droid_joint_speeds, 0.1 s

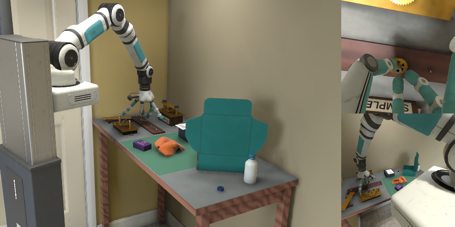R joints -15 58 84 0 38 -15, 640 158 55, 0 0 -100, 87 50 0, 20, tips 0 -17 147, 111 -37 130, 11 15 147, -11 15 147, -109 -35 132. Torso joints 803. Camera -653 -1302 663, 69 67 -29, 70 -71 2

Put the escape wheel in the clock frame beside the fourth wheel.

[0.00, 0.08, -0.04, 0.00, -0.04, 0.00, 0.93, 0.000, 0.026, 0.001, 0.000, 0.000, 0.000, -0.014, -0.020, 0.002, 0.014, -0.020, 0.002, 0.000, 0.000, 0.000, 0.000]
